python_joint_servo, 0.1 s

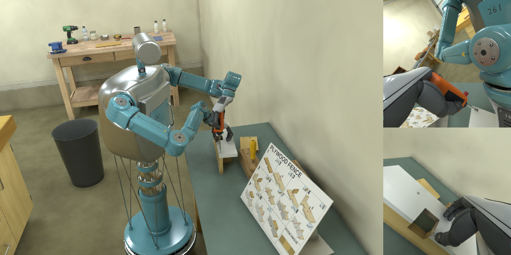R joints 66 2 -82 101 26 -88 68, 418 112 132, 2 1 -100, 92 39 2, 41, tips 15 18 124, 22 75 125, 4 75 125. L joints 74 15 -48 89 90 -93 -38, 448 1 285, 0 -3 -100, 24 97 -3, 35, tips 25 -20 124, 21 -72 126, 4 -68 125. Torso joints 332. Base. Camera 936 -1364 1055, -37 80 -47, 92 38 -8
right.servo_j([1.156, 0.027, -1.437, 1.760, 0.449, -1.531, 1.194])
right.gripper.move(0.041)
right.move_thumb(0.015, 0.018, 0.124)
right.move_index(0.022, 0.075, 0.125)
right.move_middle(0.004, 0.075, 0.125)
left.servo_j([1.292, 0.257, -0.841, 1.551, 1.573, -1.619, -0.657])
left.gripper.move(0.035)
left.move_thumb(0.025, -0.020, 0.124)
left.move_index(0.021, -0.072, 0.126)
left.move_middle(0.004, -0.068, 0.125)
torso.move(0.332)
base.move(0.000, 0.000, 0.000)

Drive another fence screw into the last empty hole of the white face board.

right.servo_j([1.151, 0.027, -1.441, 1.747, 0.455, -1.523, 1.190])
right.gripper.move(0.026)
right.move_thumb(0.017, 0.022, 0.124)
right.move_index(0.021, 0.075, 0.125)
right.move_middle(0.003, 0.073, 0.125)
left.servo_j([1.280, 0.257, -0.849, 1.539, 1.568, -1.618, -0.680])
left.gripper.move(0.019)
left.move_thumb(0.021, -0.063, 0.107)
left.move_index(0.020, -0.042, 0.115)
left.move_middle(0.005, -0.054, 0.120)
